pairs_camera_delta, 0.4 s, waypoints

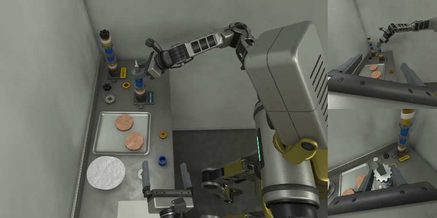R -106 -154 984, -76 20 62, 22 -82 53, 48. L 3 166 686, -14 -79 60, 91 14 40, 110. Base. Camera 930, 0 -55 -84

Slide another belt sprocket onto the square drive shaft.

R: position x=+1 y=+19 z=+29 grip=-10 | base forward=+0 left=+0 turn_left=+0.0
